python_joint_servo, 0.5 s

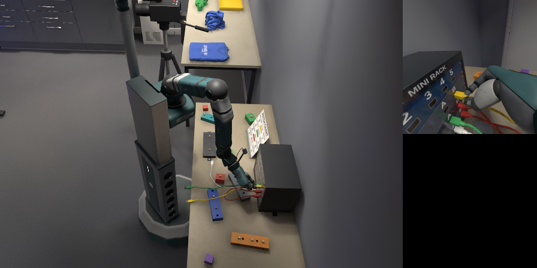R joints 85 58 115 -51 61, 147 -575 139, 57 -47 -68, -63 -78 1, 0, tips 13 37 124, 16 55 126, 7 44 64. Torso joints 835. Base. Camera -615 -1062 1423, 44 53 -73, 78 -62 2
arm.servo_j([1.482, 1.014, 2.013, -0.891, 1.061])
arm.gripper.move(0.000)
arm.move_thumb(0.013, 0.037, 0.124)
arm.move_index(0.016, 0.055, 0.126)
arm.move_middle(0.007, 0.044, 0.064)
torso.move(0.835)
base.move(0.000, 0.000, 0.000)

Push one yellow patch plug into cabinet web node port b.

arm.servo_j([1.501, 0.966, 2.069, -0.901, 1.067])
arm.gripper.move(0.016)
arm.move_thumb(0.015, 0.025, 0.124)
arm.move_index(0.015, 0.069, 0.125)
arm.move_middle(0.007, 0.043, 0.072)
base.move(0.000, 0.000, 0.002)
